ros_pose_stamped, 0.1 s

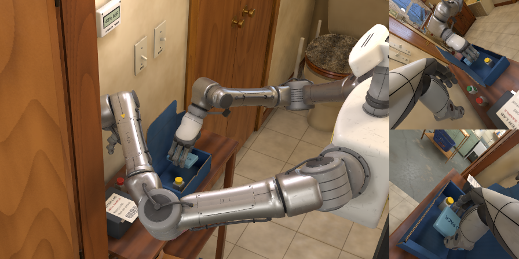R 604 -62 90, 14 -2 -99, -1 100 -2, 56, tips 13 15 134, 25 87 135, 7 86 135, -12 83 131. L 716 148 242, 23 -4 -97, 17 99 0, 54, tips 13 -16 134, 25 -86 135, 6 -86 135, -11 -87 131. Base. Camera -70 1306 1426, 33 -71 -62, -88 -46 5
right_pose: {position: {x: 0.6039, y: -0.0618, z: 0.0903}, orientation: {x: -0.004, y: 0.998, z: -0.009, w: 0.069}}
right_gripper: {position: 0.0559}
right_thumb: {thumb_x: 0.0127, thumb_y: 0.0148, thumb_z: 0.1341}
right_index: {index_x: 0.0254, index_y: 0.0874, index_z: 0.1351}
right_middle: {middle_x: 0.0067, middle_y: 0.0864, middle_z: 0.1352}
right_ring: {ring_x: -0.0116, ring_y: 0.0831, ring_z: 0.1310}
left_pose: {position: {x: 0.7160, y: 0.1481, z: 0.2423}, orientation: {x: 0.085, y: 0.989, z: -0.011, w: 0.120}}
left_gripper: {position: 0.0542}
left_thumb: {thumb_x: 0.0129, thumb_y: -0.0158, thumb_z: 0.1336}
left_index: {index_x: 0.0248, index_y: -0.0862, index_z: 0.1353}
left_middle: {middle_x: 0.0064, middle_y: -0.0862, middle_z: 0.1353}
left_ring: {ring_x: -0.0112, ring_y: -0.0870, ring_z: 0.1313}
base: {forward: 0.0000, left: 0.0000, turn_left: 0.000}

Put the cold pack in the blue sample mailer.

right_pose: {position: {x: 0.6040, y: -0.0617, z: 0.0873}, orientation: {x: -0.005, y: 0.998, z: -0.010, w: 0.070}}
right_gripper: {position: 0.0410}
right_thumb: {thumb_x: 0.0127, thumb_y: 0.0299, thumb_z: 0.1327}
right_index: {index_x: 0.0247, index_y: 0.0789, index_z: 0.1345}
right_middle: {middle_x: 0.0064, middle_y: 0.0813, middle_z: 0.1344}
right_ring: {ring_x: -0.0116, ring_y: 0.0818, ring_z: 0.1309}
left_pose: {position: {x: 0.7161, y: 0.1482, z: 0.2422}, orientation: {x: 0.085, y: 0.989, z: -0.010, w: 0.119}}
left_gripper: {position: 0.0540}
left_thumb: {thumb_x: 0.0132, thumb_y: -0.0157, thumb_z: 0.1336}
left_middle: {middle_x: 0.0064, middle_y: -0.0858, middle_z: 0.1358}
left_ring: {ring_x: -0.0112, ring_y: -0.0868, ring_z: 0.1313}
base: {forward: 0.0001, left: -0.0001, turn_left: 0.000}
